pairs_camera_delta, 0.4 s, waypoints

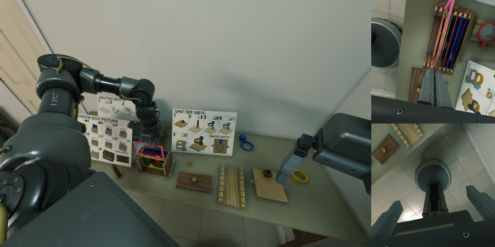R 210 109 200, 0 76 65, 81 38 -44, 110. L -155 105 682, 0 77 64, 21 -63 75, 1. Base. Head 36 40. Camera 780, 0 -76 -65

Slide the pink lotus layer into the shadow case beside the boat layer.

R: position x=+1 y=+0 z=+0 | L: position x=+0 y=+50 z=+42 rotation rx=+0.0 ry=-0.1 rz=+0.0 grip=-1 | base forward=+0 left=+0 turn_left=+0.0
